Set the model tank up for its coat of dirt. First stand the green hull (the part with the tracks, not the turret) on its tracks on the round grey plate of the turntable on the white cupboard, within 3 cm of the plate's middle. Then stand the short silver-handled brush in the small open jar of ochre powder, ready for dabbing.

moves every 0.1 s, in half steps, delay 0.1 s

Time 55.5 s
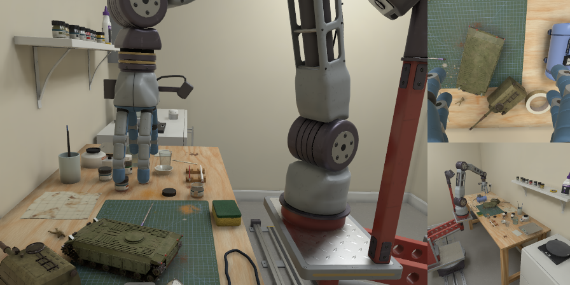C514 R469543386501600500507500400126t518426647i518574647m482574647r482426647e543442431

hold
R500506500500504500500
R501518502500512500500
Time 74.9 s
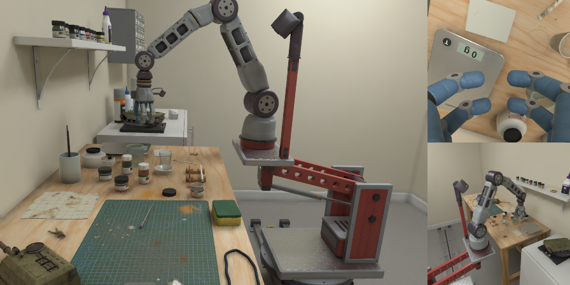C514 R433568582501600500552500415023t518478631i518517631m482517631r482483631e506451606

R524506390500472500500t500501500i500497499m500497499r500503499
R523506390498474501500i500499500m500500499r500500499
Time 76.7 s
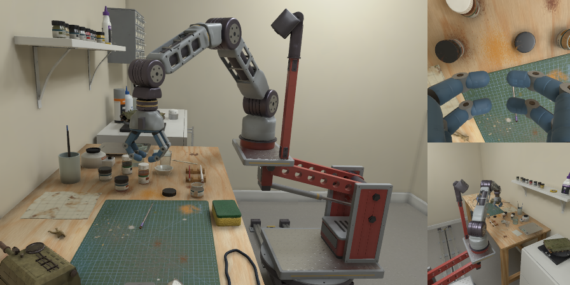C514 R456574479500600500599500487018t518483631i518517631m482517630r482483630e506478553

R517544425498486501500
R513558440
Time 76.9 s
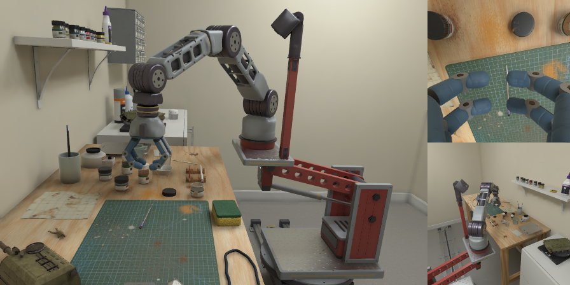C514 R458579468500600500600500494018t518483631i518517631m482517630r482483630e506489545

R509570452
R508570462500500500500
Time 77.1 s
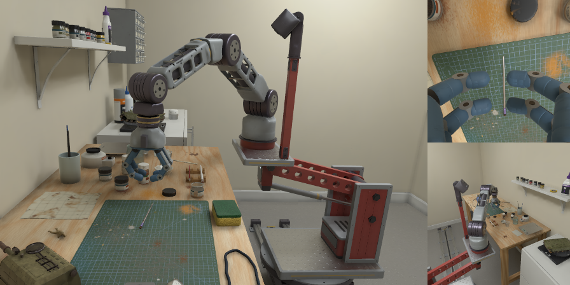C514 R459586463500600500600500495018t518483631i518517631m482517630r482483630e506495540

R509562466
R506546476
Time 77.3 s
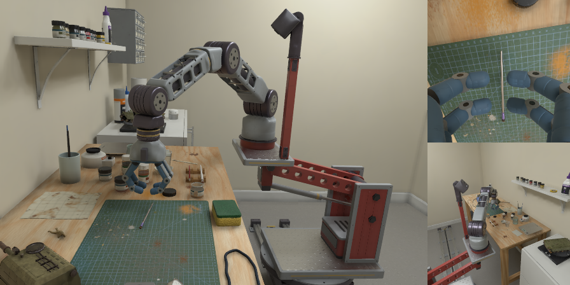C514 R460591460500600501600500495018t518483631i518517631m482517630r482483630e506499538

R503532482
R502516491
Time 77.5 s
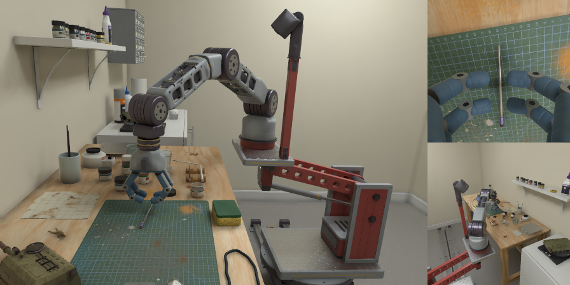C514 R461596458500600501600500495018t518483631i518517631m482517630r482483630e505504536

hold
hold
